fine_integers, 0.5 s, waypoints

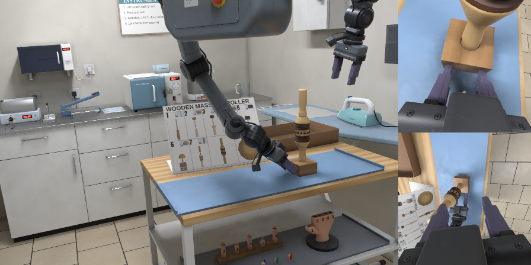R 496 -83 375, 7 25 -97, -24 -94 -26, 60. L 403 75 38, 65 -28 -70, -40 -92 0, 44. Base. Camera -745 -661 536, 66 71 -25, 72 -69 -6
49611,-8271,37485,-28601,3593,-596,5963,40269,7457,3786,27069,-5611,11259,4389,0,0,0

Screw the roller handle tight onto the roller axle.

49592,-8276,37512,-28599,3590,-596,5963,43991,6099,3837,27117,-5610,11231,4390,-10,0,1
